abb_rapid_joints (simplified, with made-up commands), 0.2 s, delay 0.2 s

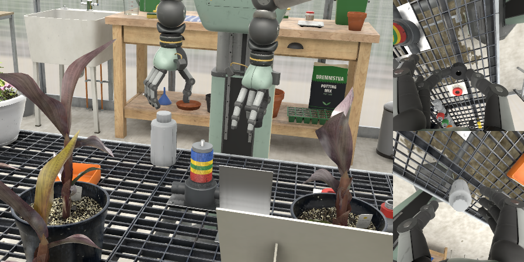R joints 111 32 -119 131 -65 2 -124, 381 -137 955, -1 0 -100, 64 -77 -1, 78, tips 0 -48 145, 23 47 146, 0 47 147, -23 46 147. L joints 100 28 -111 125 -71 -3 165, 393 103 930, 0 -1 -100, -94 34 0, 25, tips 0 22 144, 23 -77 145, 0 -20 146, -23 -77 145. Torso joints 775. Base. Camera 1621 217 1337, -92 -20 -34, -23 97 4
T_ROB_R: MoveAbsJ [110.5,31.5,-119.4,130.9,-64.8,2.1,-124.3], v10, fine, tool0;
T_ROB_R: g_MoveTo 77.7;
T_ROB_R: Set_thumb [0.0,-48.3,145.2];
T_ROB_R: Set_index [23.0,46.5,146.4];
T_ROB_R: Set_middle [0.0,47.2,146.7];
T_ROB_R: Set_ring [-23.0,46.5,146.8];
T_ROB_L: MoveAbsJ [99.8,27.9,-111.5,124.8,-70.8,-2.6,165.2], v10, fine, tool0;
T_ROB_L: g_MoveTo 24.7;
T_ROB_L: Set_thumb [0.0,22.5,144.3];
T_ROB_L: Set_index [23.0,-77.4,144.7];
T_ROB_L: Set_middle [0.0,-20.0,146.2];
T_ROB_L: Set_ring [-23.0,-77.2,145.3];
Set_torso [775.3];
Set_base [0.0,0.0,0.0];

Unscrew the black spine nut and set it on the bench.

T_ROB_R: MoveAbsJ [107.2,21.3,-116.0,112.1,-65.9,8.3,-116.3], v400, fine, tool0;
T_ROB_R: g_MoveTo 78.0;
T_ROB_R: Set_thumb [0.0,-49.2,145.1];
T_ROB_R: Set_index [23.0,46.9,146.4];
T_ROB_R: Set_middle [0.0,47.5,146.8];
T_ROB_R: Set_ring [-23.0,47.3,146.7];
T_ROB_L: MoveAbsJ [89.5,29.4,-117.7,123.7,-66.4,-15.4,159.0], v300, fine, tool0;
T_ROB_L: g_MoveTo 9.7;
T_ROB_L: Set_thumb [0.0,8.8,139.5];
T_ROB_L: Set_middle [0.0,1.8,137.8];
T_ROB_L: Set_ring [-23.0,-77.1,145.3];
Set_base [-0.2,0.0,0.0];
